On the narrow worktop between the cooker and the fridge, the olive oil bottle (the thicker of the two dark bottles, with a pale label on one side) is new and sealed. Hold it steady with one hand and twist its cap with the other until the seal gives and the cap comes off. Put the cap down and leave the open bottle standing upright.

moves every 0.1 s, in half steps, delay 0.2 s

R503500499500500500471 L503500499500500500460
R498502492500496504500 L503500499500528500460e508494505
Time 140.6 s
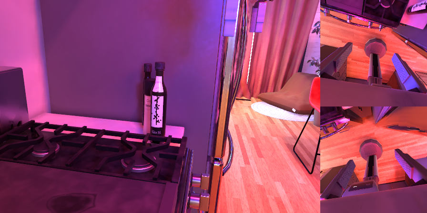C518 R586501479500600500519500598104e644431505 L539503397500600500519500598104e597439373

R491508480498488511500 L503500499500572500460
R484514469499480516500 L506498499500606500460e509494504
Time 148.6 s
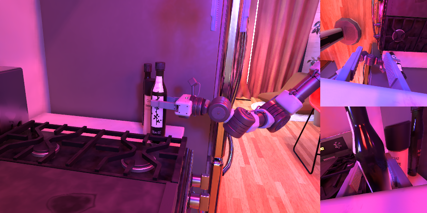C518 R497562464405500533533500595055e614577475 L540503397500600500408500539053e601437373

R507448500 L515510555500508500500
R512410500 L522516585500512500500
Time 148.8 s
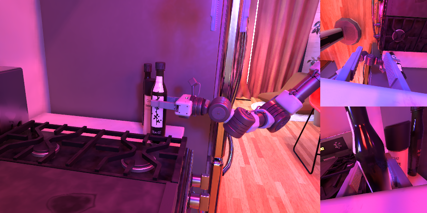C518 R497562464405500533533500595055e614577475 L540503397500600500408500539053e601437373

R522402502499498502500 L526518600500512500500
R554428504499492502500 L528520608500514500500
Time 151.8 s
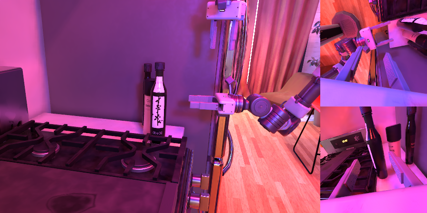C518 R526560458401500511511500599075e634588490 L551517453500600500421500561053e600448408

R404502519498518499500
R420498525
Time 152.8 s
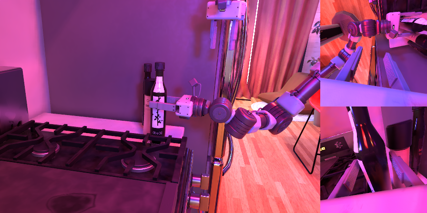C518 R497562463405500532532500595075e615578472 L552517453500600500421500561053e600448408

hold
hold
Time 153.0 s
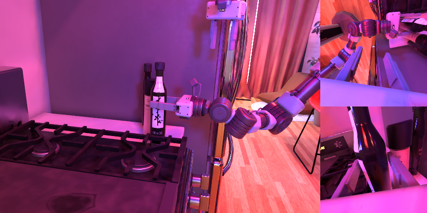C518 R497562462405500532532500595063e615578472 L551517453500600500421500561053e600448408

hold
hold
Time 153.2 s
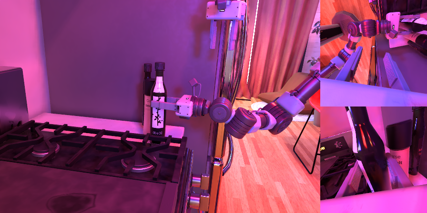C518 R497562463405500532532500595056e615578472 L551517453500600500421500561053e600448408

hold
hold
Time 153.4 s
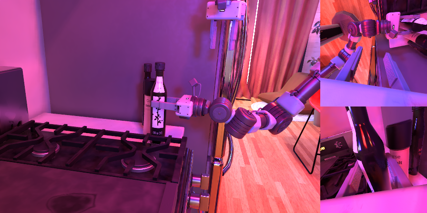C518 R497562463405500532532500595055e615578472 L551517453500600500421500561053e600448408

hold
hold
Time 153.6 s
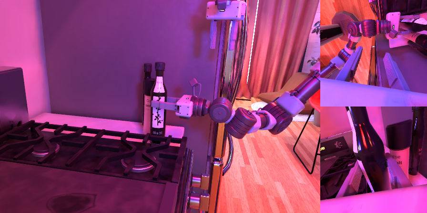C518 R497562463405500532532500595054e615578472 L551517453500600500421500561053e600448408

R500496496
hold
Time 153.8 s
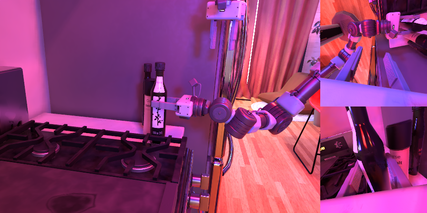C518 R497562463405500532532500595054e615578472 L551517453500600500421500561053e600448408

hold
hold
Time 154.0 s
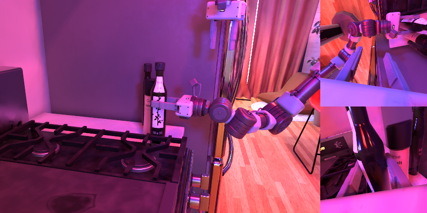C518 R497562463405500532532500595054e615578472 L551517453500600500421500561053e600448408

R504474498
R504446498
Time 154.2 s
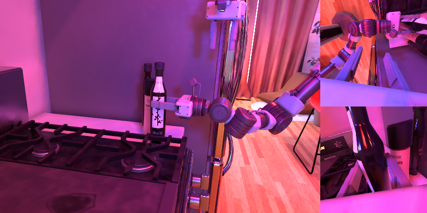C518 R497562462405500532532499595054e614578472 L551517453500600500421500561053e600448408

R508412498
R520402499e476476508
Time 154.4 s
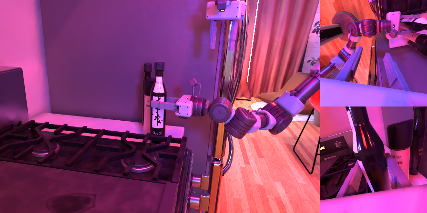C518 R497562462405501532532499595054e614578472 L551517453500600500421500561053e600448408

R554424504499492502500
R587466508501482503500
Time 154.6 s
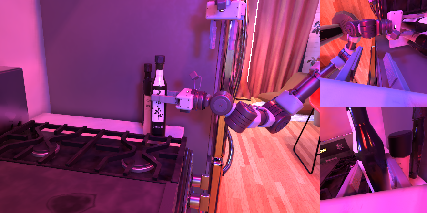C518 R497554462405501532532500595054e612576472 L551517453500600500421500561053e600448408

R608510510501476503500
R614528504501472503500e591554596
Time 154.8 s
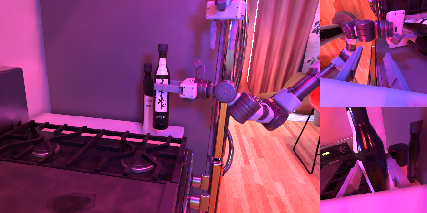C518 R501546462405501530530500595054e611575474 L551517453500600500421500561053e600448408

R615542488502468501500e598542606
R612550474502464501500
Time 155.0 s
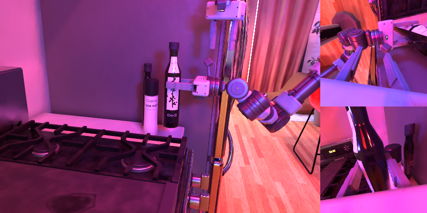C518 R511546463403501523523500597054e619580481 L551517453500600500421500561053e600448408

R603552462502464501500 L502506501
R596552457500464500500 L501516503
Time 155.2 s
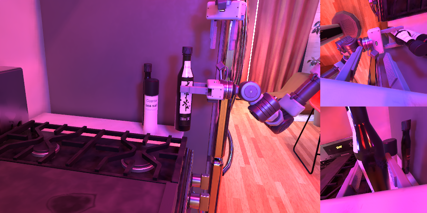C518 R522550463401501512512500599054e628585491 L552517454500600500421500561053e600448408

R581544462500470500500 L502530504
R565534468500478500500 L502536501
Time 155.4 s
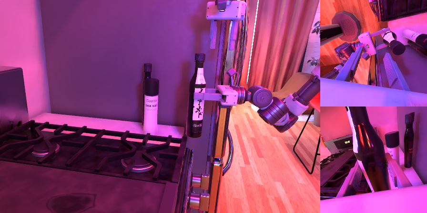C518 R532555460400500500500500600054e638587501 L551517454500600500421500561053e600448408

R537518479 L503528499
R515506488 L500510496502500501500
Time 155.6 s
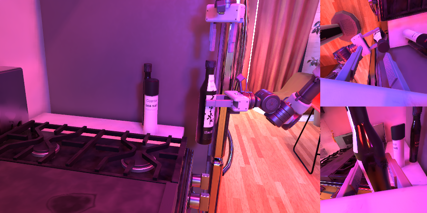C518 R541560456401500490490500599054e646587508 L551520455500600500421500561053e599449408

R503500495502498501500 L503500495
hold
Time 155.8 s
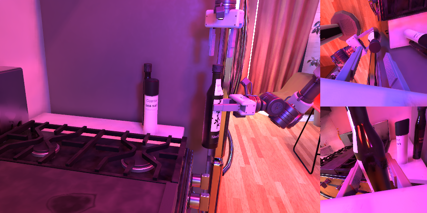C518 R545562454401500485485500599054e650587511 L551523455500600500421500561053e597451407

hold
R504496498
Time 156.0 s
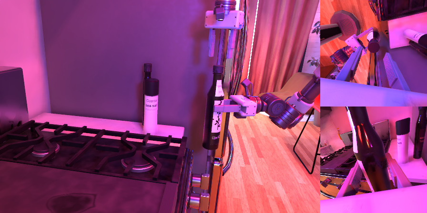C518 R545562453401500484484500599054e650587511 L551523455500600500421500561053e596450406

hold
hold
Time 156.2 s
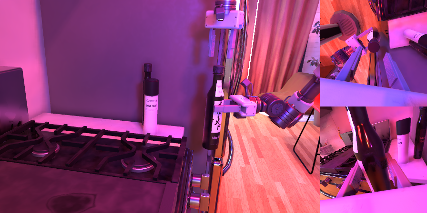C518 R545562454401500484484500599054e650587512 L551523455500600500421500561053e596450406

L503498492
L504498491
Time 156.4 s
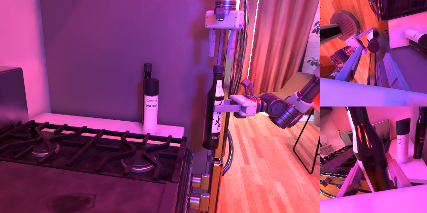C518 R545562454401500484484500599054e650587512 L551523455500600500421500561053e596450406

hold
L503500495
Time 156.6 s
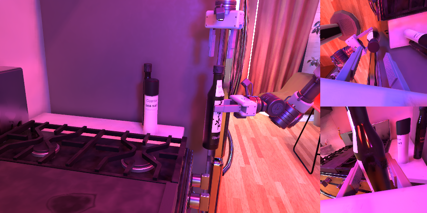C518 R545562454401500484484500599054e650587511 L551523455500600500421500561053e596450406

hold
hold
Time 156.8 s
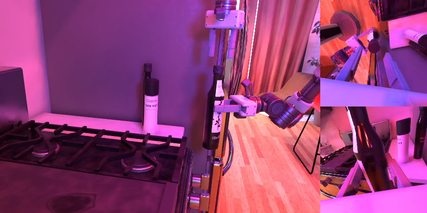C518 R545562454401500484484500599054e650587511 L551523454500600500421500561053e596450406

L502526497
L499554497
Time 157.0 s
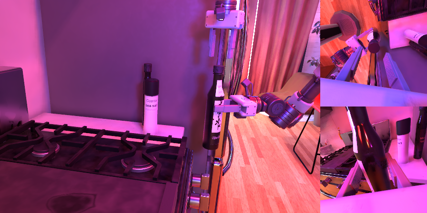C518 R545562454401500484484500599054e650587511 L551523454500600500421500561053e596450406

L499566497
R499498497499500502500 L498554496
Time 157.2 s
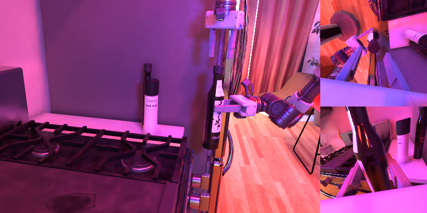C518 R545562454401500484484500599054e650587511 L551525454500600500421500561053e595451405

L502532497
R504496498
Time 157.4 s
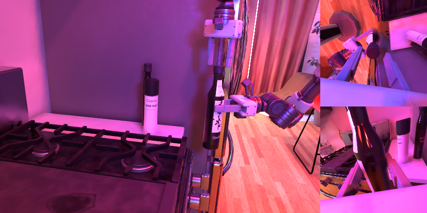C518 R545562454401500484484500599054e650587512 L551532454500600500421500561053e592454404

hold
L505498496500500500468
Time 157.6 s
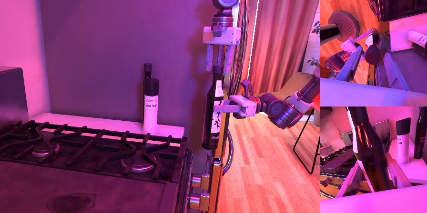C518 R545562454401500484484500599054e650587512 L550535454500600500421500561053e590455403

L502498497
hold
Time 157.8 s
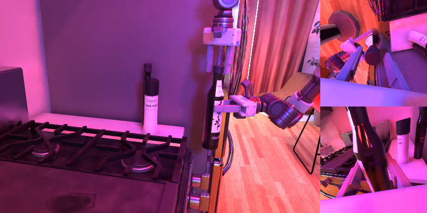C518 R545562454401500484484500599054e650587512 L551536454500600500421500561053e590455403

hold
hold
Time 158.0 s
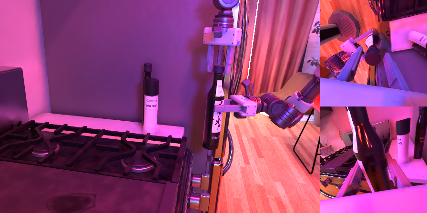C518 R545562454401500484484500599054e650587512 L551536454500600500421500561052e590455403

hold
hold
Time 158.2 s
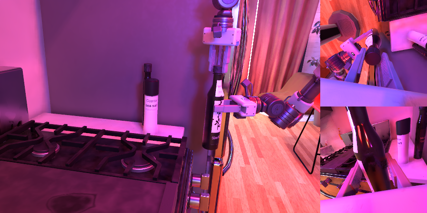C518 R545562454401500484484500599054e650587512 L551536454500600500421500561033e590455403

hold
L502498497502492501500
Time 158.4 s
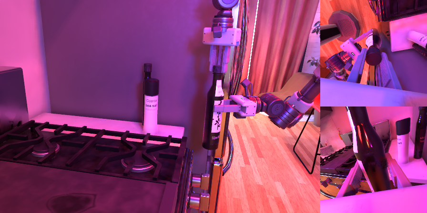C518 R545562454401500484484500599054e650587512 L551536454500600500421500561032e590455403

L502498497500454500500
L502498497500412500500
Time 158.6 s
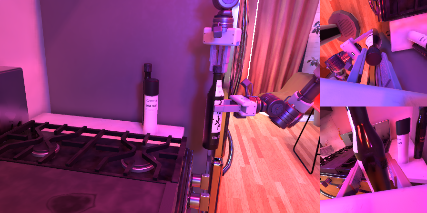C518 R545562454401500484484500599054e650587512 L551536454500600500421500561032e590455403

L501498498502384501500e491512506
L502498497502376501500
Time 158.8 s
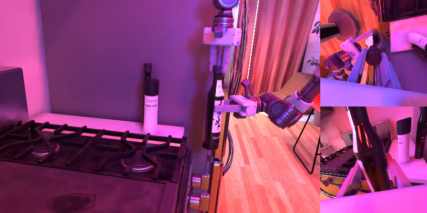C518 R545562453402500483483501598054e650586513 L551536454500600500416500553032e589456403

L502496497502376501500e500504504
L503496495500378500500e500502507
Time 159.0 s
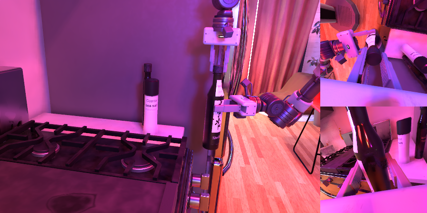C518 R545562454401500483483501599054e650586513 L551536454500600500402500518032e588457403

L502496497499378502500e505500508
L503498499499380502500e501502506
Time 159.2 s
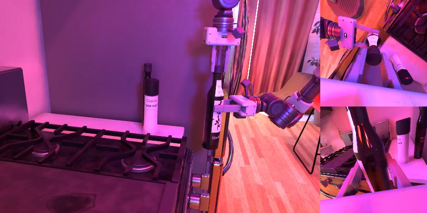C518 R545562454401500484484500599054e650587512 L551536454500600500401500487032e588458403

L501498498500382500500e501504506
L500496496500380500500e501502506
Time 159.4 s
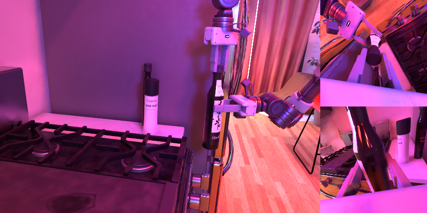C518 R545562453401500484484500599054e650587512 L551536454500600500415500448032e588457403

L500496496501380503500e501502503
L502496497499378502500e501504506
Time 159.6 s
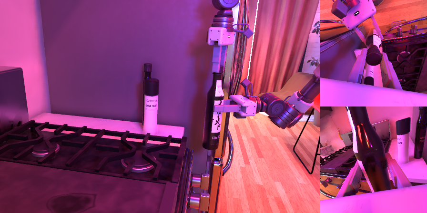C518 R545562454401500484484500599054e650587512 L551536454500600500451500413032e588457403

L502496497499380502500e501504506
L502498497500380500500e500504504
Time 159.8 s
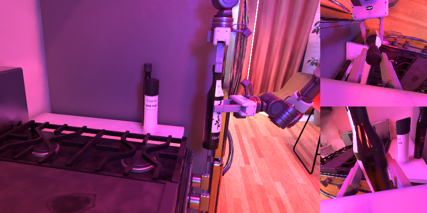C518 R545562454401501484484500599054e650587512 L551536454501600500479500402032e588457403

L502498497499380502500e501504503
L500496496499380502500e502502504
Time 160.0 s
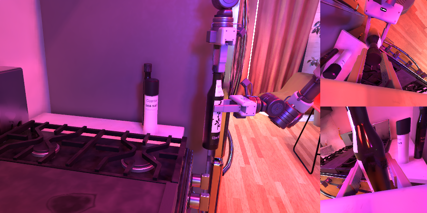C518 R545562454401500484484500599054e650587512 L551536454501600500530499405032e588457404

L500496496499380502500e502502504
L502496494500378500500e501502503
